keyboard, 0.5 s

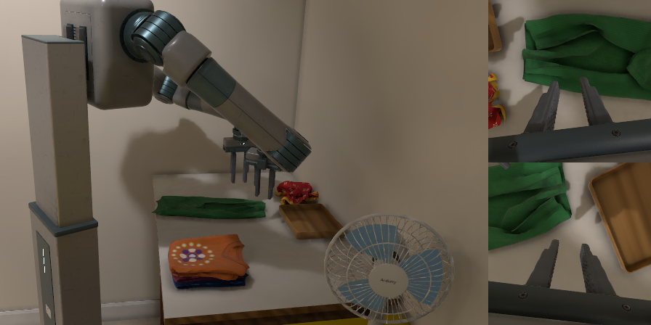R 105 635 1568, 3 99 17, 93 3 -36, 37. L 14 641 1720, 0 100 0, -96 0 -27, 36. Base. Camera 1539, 2 32 95, 100 -5 0

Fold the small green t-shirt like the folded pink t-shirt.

R> a6 f27 w45 i2 q16 l2 L> d61 f25 w16 e11
